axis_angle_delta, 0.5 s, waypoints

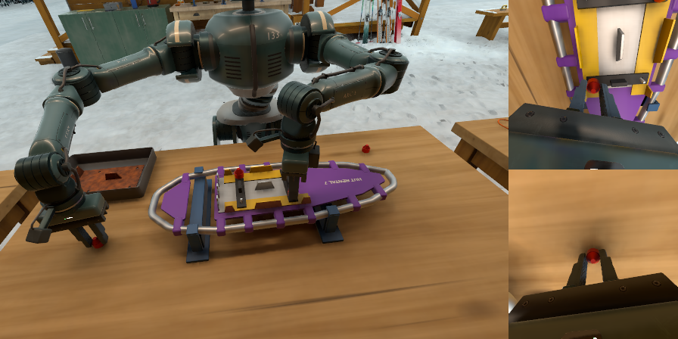R 538 -427 22, 1 0 -100, 15 -99 0, 23. L 524 44 107, 0 1 -100, -96 29 1, 24. Base. Camera 917 -70 501, -77 5 -64, 10 99 -4

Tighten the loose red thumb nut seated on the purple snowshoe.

right position: 0.0 0.0 0.0; rotation: 0.92 -0.36 0.18 0.1; gripper: 0.0
left position: 0.0 -0.1 0.0; rotation: -0.01 0.01 -1.00 68.1; gripper: 0.0
base: 0.0 0.0 0.0
